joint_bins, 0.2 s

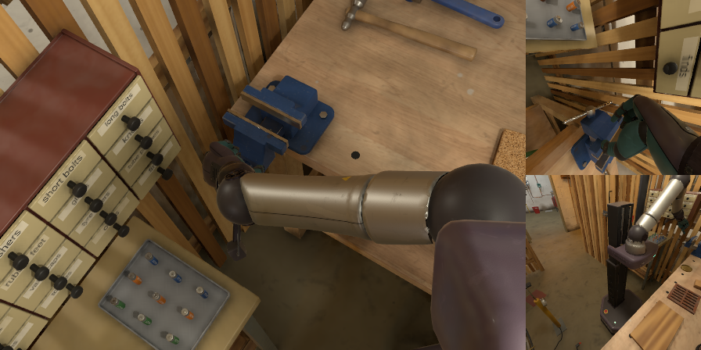R joints -81 46 16 81 -71 36 22, 142 633 165, 66 -1 -75, -23 95 -22, 23, tips 15 19 125, 15 72 125, 6 43 75, -10 40 67, -21 38 60. Torso joints 778. Camera -143 266 1098, 28 32 -91, 55 -82 -12

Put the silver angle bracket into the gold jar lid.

160 125 146 127 156 108 117 29 128 133 128 128 126 128 128 128 128 128 128 128 128 128 128 128
